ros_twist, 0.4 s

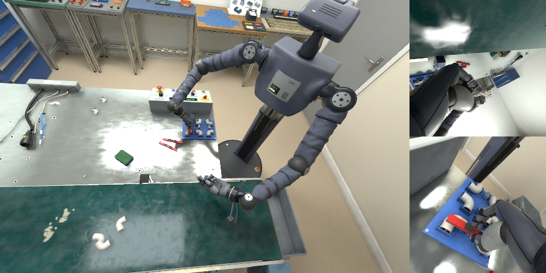R 353 -368 54, 2 3 -100, -75 66 1, 9, tips 16 32 124, 25 56 125, 10 57 125, -10 43 55, -22 41 51. L 648 -6 266, 22 -91 35, -1 36 93, 0, tips 15 -36 125, 16 -58 126, 7 -44 74, -10 -40 66, -21 -40 59. Base. Camera 899 121 1011, -48 -30 -83, -67 73 13

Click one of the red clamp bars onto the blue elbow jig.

right_twist: {linear: {x: 0.000, y: 0.000, z: -0.022}, angular: {x: 0.00, y: 0.00, z: 0.00}}
right_gripper: {position: 0.000}
right_thumb: {thumb_x: 0.000, thumb_y: 0.000, thumb_z: 0.000}
right_index: {index_x: 0.000, index_y: 0.000, index_z: 0.000}
right_middle: {middle_x: 0.000, middle_y: 0.000, middle_z: 0.000}
right_ring: {ring_x: 0.000, ring_y: 0.000, ring_z: 0.000}
right_little: {little_x: 0.000, little_y: 0.000, little_z: 0.000}
left_twist: {linear: {x: 0.000, y: 0.000, z: 0.000}, angular: {x: 0.00, y: 0.00, z: 0.00}}
left_gripper: {position: 0.000}
left_thumb: {thumb_x: 0.000, thumb_y: 0.000, thumb_z: 0.000}
left_index: {index_x: 0.000, index_y: 0.000, index_z: 0.000}
left_middle: {middle_x: 0.000, middle_y: 0.000, middle_z: 0.000}
left_ring: {ring_x: 0.000, ring_y: 0.000, ring_z: 0.000}
left_little: {little_x: 0.000, little_y: 0.000, little_z: 0.000}
cmd_vel: {linear: {x: 0.000, y: 0.000}, angular: {z: 0.000}}
